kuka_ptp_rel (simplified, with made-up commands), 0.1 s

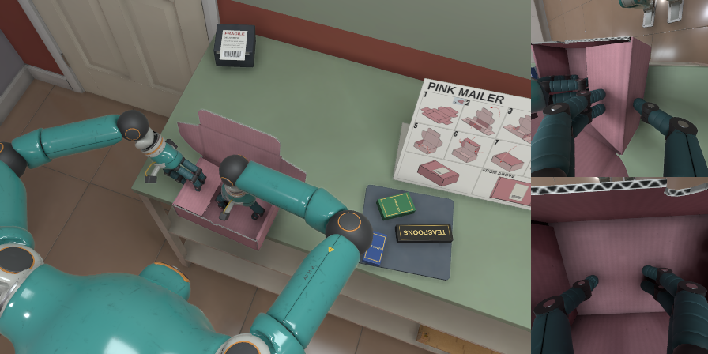R joints 93 40 -82 99 82 -78 -6, 445 -42 19, 0 0 -100, 7 100 0, 60, tips 0 -38 145, 12 39 146, -12 38 146. L joints 68 60 -52 106 95 -69 -40, 454 100 71, -4 -51 -86, 6 86 -51, 37, tips 0 27 144, 12 -27 146, -12 -27 146. Torso joints 449. Base. Camera 10 -303 1232, 41 17 -90, 35 -94 -2

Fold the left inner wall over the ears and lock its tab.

R: PTP_REL {A1 0.02, A2 -0.02, A3 0.01, A4 -0.05, A5 0.02, A6 -0.01, A7 -0.03}
R: GRIP(57.8)
L: PTP_REL {A1 2.37, A2 -1.52, A3 -2.02, A4 0.00, A5 -2.68, A6 -2.74, A7 3.14}
L: GRIP(40.9)
L: SET_thumb({thumb_x 0.0, thumb_y 0.9, thumb_z 0.2})
